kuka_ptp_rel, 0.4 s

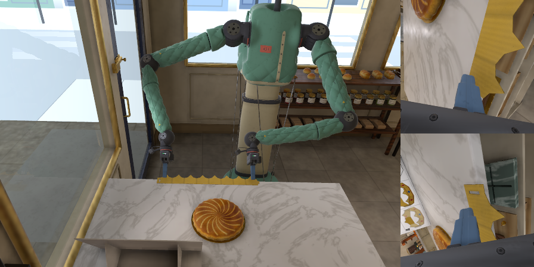R joints 39 70 -75 95 14 -22 -21, 757 -553 32, 74 7 -67, -67 -7 -74, 0. L joints 53 19 -96 99 3 -83 9, 711 -84 32, 74 7 -67, -67 -6 -74, 0. Torso joints 926. Base. Camera 1921 -239 1083, -83 -9 -55, -12 99 1

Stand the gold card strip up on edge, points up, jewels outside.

R: PTP_REL {A1 -8.11, A2 0.15, A3 6.98, A4 2.72, A5 -18.51, A6 -0.60, A7 14.66}
R: GRIP(24.0)
L: PTP_REL {A1 -0.78, A2 -1.77, A3 -1.85, A4 0.03, A5 -6.52, A6 -2.70, A7 2.77}
L: GRIP(24.0)
